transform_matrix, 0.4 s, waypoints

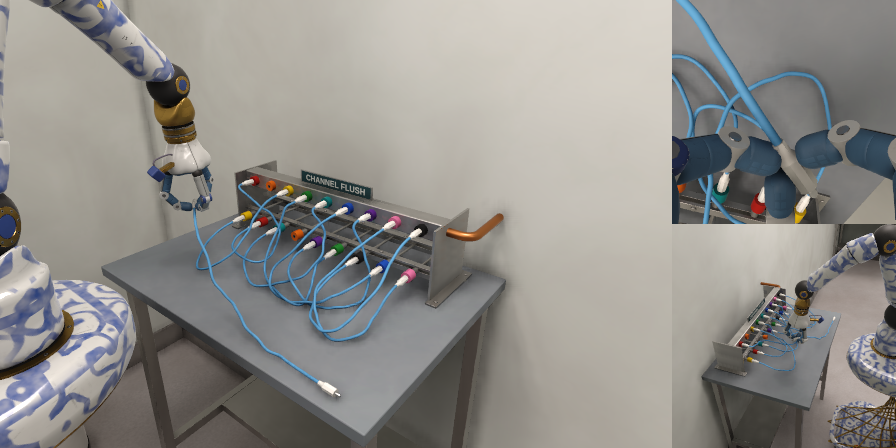R 455 124 156, 11 1 -99, 17 99 2, 9, tips 0 -10 131, 14 8 133, -11 4 130. Base. Camera -45 -648 511, 71 58 -41, 63 -78 0
matrix: -0.980 0.168 0.106 0.455 0.170 0.985 0.007 0.124 -0.104 0.025 -0.994 0.156; gripper: 0.009; thumb: 0.000 -0.010 0.131; index: 0.014 0.008 0.133; middle: -0.011 0.004 0.130
base: 0.000 0.000 0.000

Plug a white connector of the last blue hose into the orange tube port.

matrix: -0.884 0.444 0.148 0.498 0.449 0.893 0.000 0.090 -0.132 0.067 -0.989 0.147; gripper: 0.000; thumb: 0.000 -0.007 0.129; index: 0.005 0.003 0.127; middle: -0.005 0.003 0.127
